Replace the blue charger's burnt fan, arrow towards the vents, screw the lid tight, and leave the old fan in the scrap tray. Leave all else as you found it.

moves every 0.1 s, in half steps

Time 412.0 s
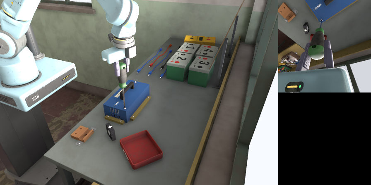C534 R487592416497600503573500569029e433496455

R490504510499396498500
R489504509499394498500
R488504504500394500500
R487504500502396499500
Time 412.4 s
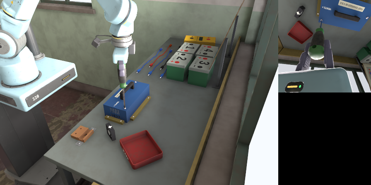C534 R484592418496600500493500600029e431495457

R484504499500398497500
R486504498499398498500
R489504493500398500500
R489504493500400500500
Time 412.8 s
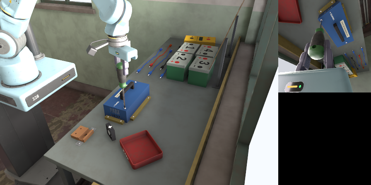C534 R481592417497600497426500567029e429493457

R491504492500406500500
R493504491500406500500
R497504487501406502500
R497504490500420500500
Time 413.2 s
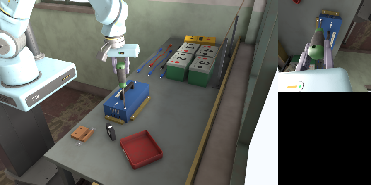C534 R480592415500600496400500503029e428492456

R498504494500458500500
hold
hold
hold
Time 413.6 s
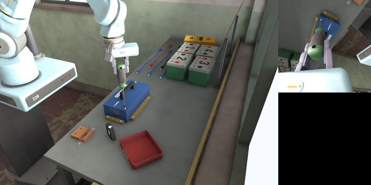C534 R479592414501600497401500485029e427492456

R500494500e500502510
R498484501500504500500e500502520
R501486504500534500500e507506532
R503494508500568500500
